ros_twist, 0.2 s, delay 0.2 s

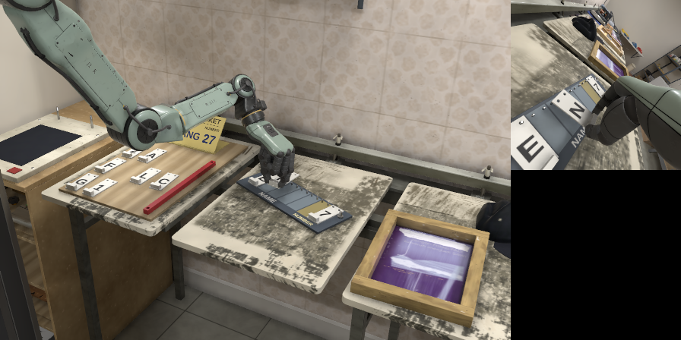R 575 239 68, -6 -10 -99, 70 -71 3, 14, tips 20 33 148, 21 77 150, 8 54 77, -13 51 68. Base. Camera 294 -1087 800, 15 87 -46, 99 -16 1

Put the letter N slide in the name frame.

twist: {linear: {x: 0.025, y: -0.039, z: -0.042}, angular: {x: -0.03, y: -0.01, z: -0.43}}
gripper: {position: 0.000}
thumb: {thumb_x: 0.000, thumb_y: 0.000, thumb_z: 0.000}
index: {index_x: 0.000, index_y: 0.000, index_z: 0.000}
middle: {middle_x: 0.000, middle_y: 0.000, middle_z: 0.000}
ring: {ring_x: 0.000, ring_y: 0.000, ring_z: 0.000}
cmd_vel: {linear: {x: 0.000, y: 0.000}, angular: {z: 0.00}}
